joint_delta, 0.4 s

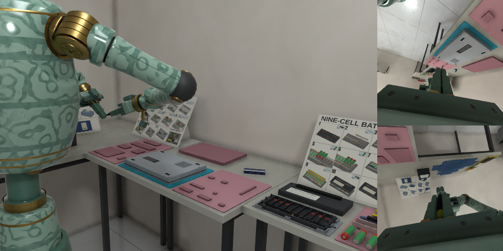R joints 53 49 -77 102 141 -41 -70, 405 -53 259, 1 93 -36, -100 1 -1, 12. L joints 49 34 -63 105 99 -69 -16, 405 9 243, 0 -71 -71, 100 0 1, 1. Torso joints 466. Base. Camera -633 -884 506, 88 42 -22, 43 -90 1

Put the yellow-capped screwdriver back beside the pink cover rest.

R499500499502498502500512 L500500500500497501505499 B500500500
